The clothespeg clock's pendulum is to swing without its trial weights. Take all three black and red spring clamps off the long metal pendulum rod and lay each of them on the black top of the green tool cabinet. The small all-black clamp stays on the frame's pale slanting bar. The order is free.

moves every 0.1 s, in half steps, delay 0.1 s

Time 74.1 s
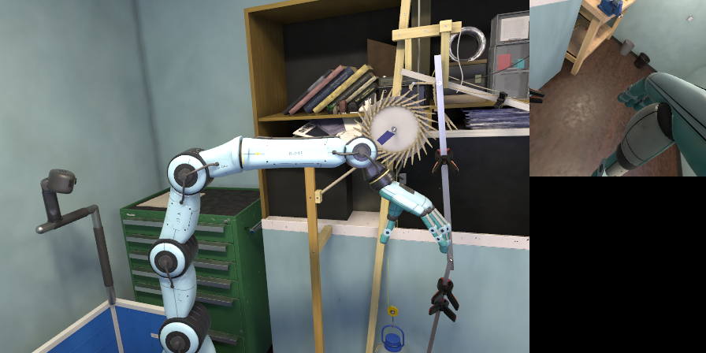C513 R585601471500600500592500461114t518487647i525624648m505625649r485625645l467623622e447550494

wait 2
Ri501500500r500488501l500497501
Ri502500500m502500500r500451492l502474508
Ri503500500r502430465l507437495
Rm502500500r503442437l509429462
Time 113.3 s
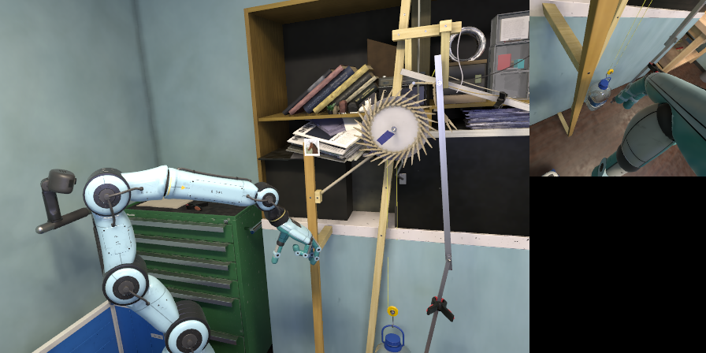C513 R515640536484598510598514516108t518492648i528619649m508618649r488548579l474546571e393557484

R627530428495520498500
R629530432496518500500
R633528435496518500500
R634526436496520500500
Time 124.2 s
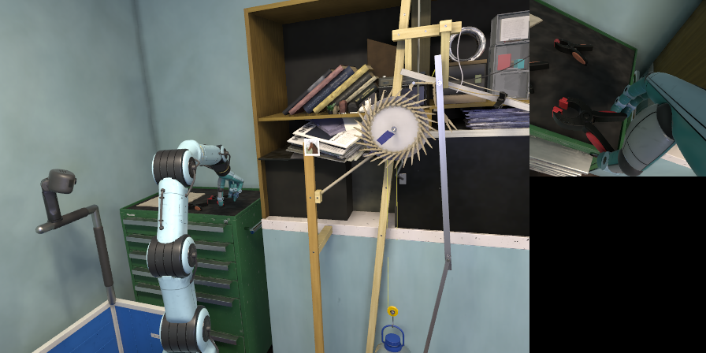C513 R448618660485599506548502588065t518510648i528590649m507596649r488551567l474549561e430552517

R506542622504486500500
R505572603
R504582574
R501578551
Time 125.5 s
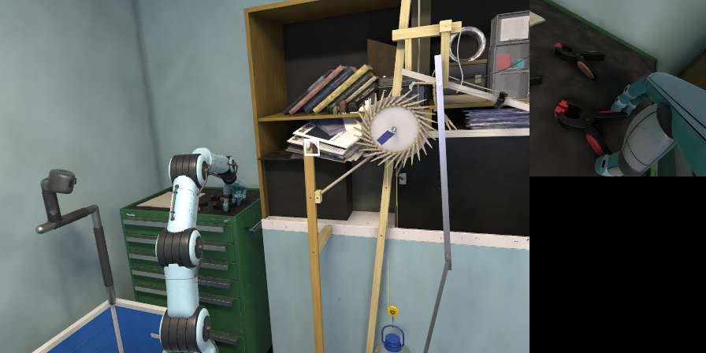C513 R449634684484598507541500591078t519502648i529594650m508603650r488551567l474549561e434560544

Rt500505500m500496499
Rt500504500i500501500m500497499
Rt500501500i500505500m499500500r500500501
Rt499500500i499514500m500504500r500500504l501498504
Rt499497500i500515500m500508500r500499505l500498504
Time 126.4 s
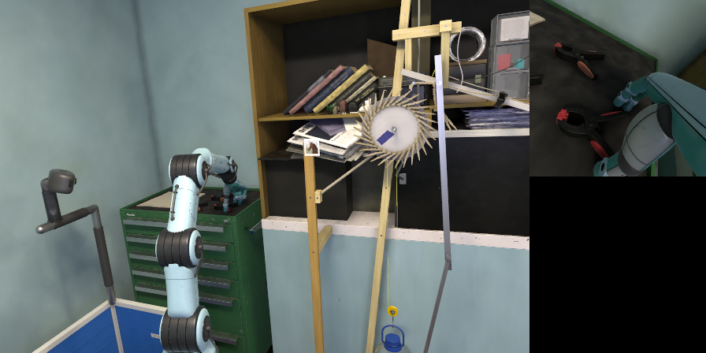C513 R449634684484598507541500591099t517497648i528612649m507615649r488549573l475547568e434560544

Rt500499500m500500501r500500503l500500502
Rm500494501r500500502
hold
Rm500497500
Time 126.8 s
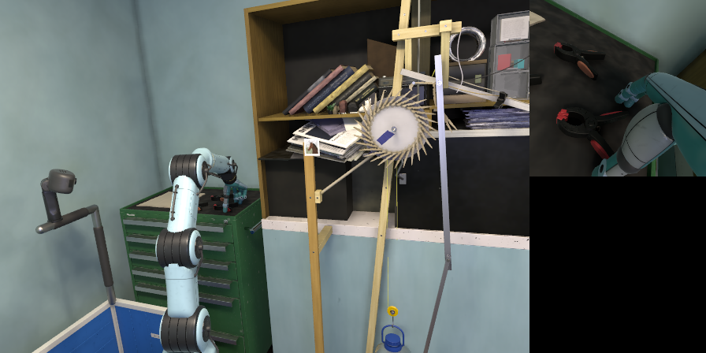C513 R449634684484598507541500591110t518493648i529619649m507622649r488548578l474546571e434560544

Rm500498500
Rm500499500
hold
R500496500
R500472500
R497442499
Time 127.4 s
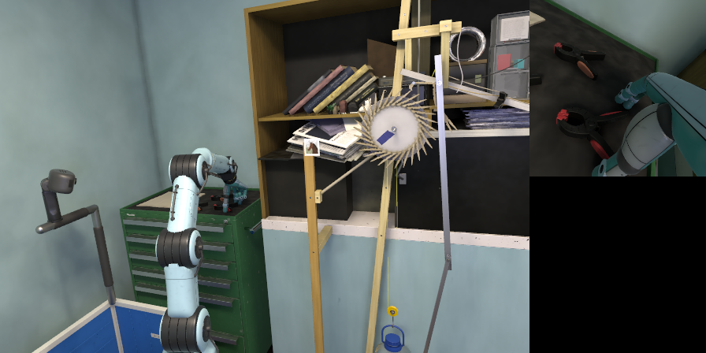C513 R449634684484598507541500591108t518493648i529619649m507619649r488548578l474546571e434560544

R495410491
R489396479
R482392460
R472398440
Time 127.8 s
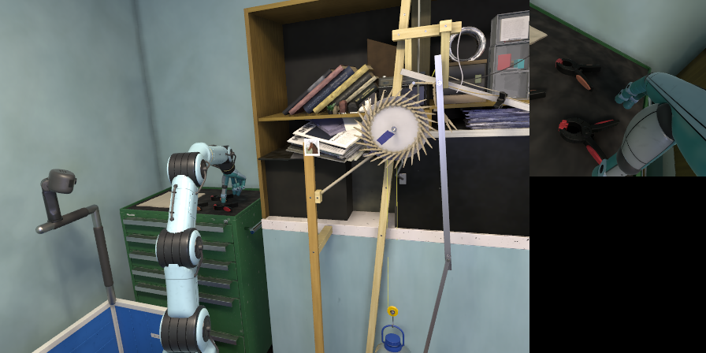C513 R448619682484598507541500591108t518493648i529619649m507619649r488548578l474546571e433559542

R466412425
R463426418
R466442425
R471454438
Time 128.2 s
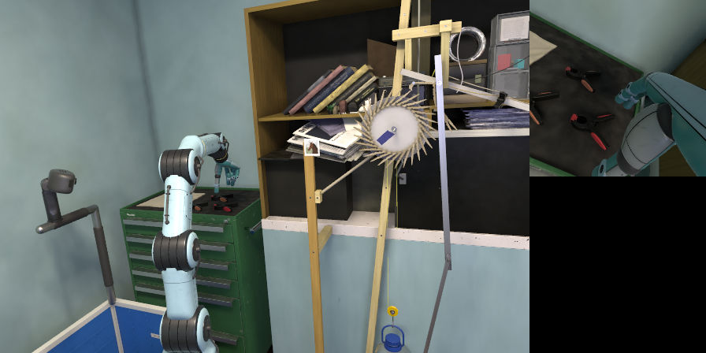C513 R443605670484598508541499591108t518493648i529619649m507619649r488548578l474546571e431554530

R483472462
R492484479
hold
hold
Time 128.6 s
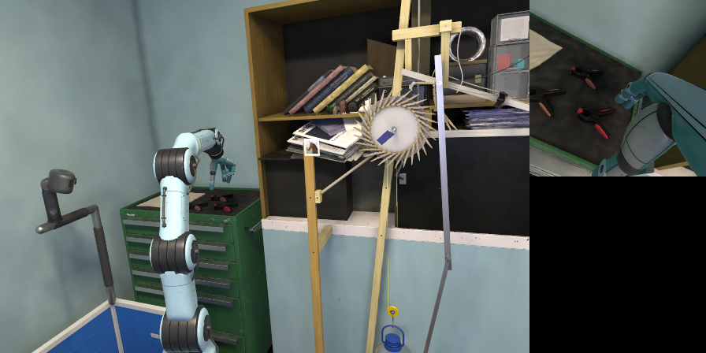C513 R440600664484598507541500591108t518493648i529619649m507619649r488548578l474546571e429552522

hold
hold
hold
hold
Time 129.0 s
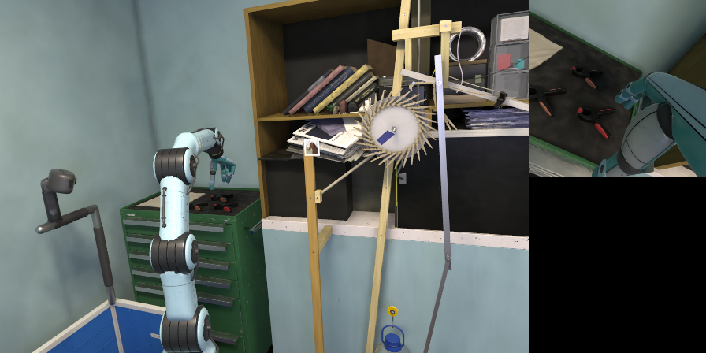C513 R440600663484598507541500591108t518493648i529619649m507619649r488548578l474546571e429552522

hold
hold
hold
hold
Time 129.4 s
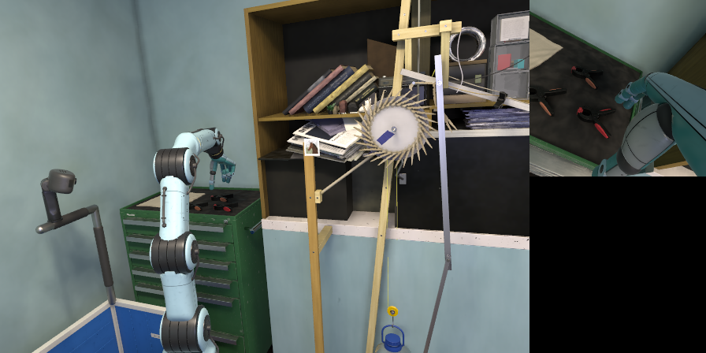C513 R440600663484598507541500591108t518493648i529619649m507619649r488548578l474546571e429552522

done
